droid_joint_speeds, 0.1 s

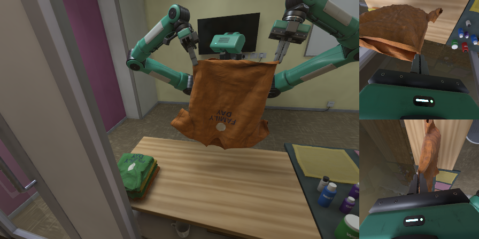R joints 134 44 -81 102 -61 88 -26, 478 -130 1327, 38 38 -84, -91 -1 -42, 4. L joints 143 45 -91 100 -59 92 59, 478 173 1333, 41 -25 -88, 11 97 -22, 2. Torso joints 542. Base. Camera 1184 16 1458, -83 -28 -48, -28 96 -7

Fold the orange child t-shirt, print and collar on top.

[0.01, -0.01, 0.01, 0.01, 0.00, 0.00, 0.02, 0.97, 0.01, 0.02, 0.00, 0.02, 0.01, 0.00, 0.00, 1.00, 0.001, 0.000, 0.000, 0.00]
